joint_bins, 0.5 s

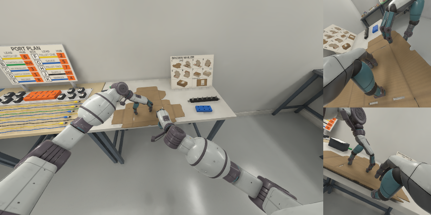R joints 33 33 -45 125 -17 -63 62, 633 -50 899, 50 14 -86, 86 0 50, 44, tips 20 22 154, 30 87 154, 6 87 154. L joints 66 28 -48 82 76 -72 -44, 757 62 873, 1 -1 -100, -21 98 -1, 87, tips 21 -5 153, 30 -112 154, 5 -113 154. Torso joints 509. Base. Head -7 45. Camera 174 -11 1482, 70 -8 -71, -12 -99 0

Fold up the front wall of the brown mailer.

161 121 134 108 183 109 109 4 130 146 123 128 116 125 128 121 126 128 128 128 128 128 128 128 189 128 128 128 128 128 128 128 129 128 128 128 128 128 128 128
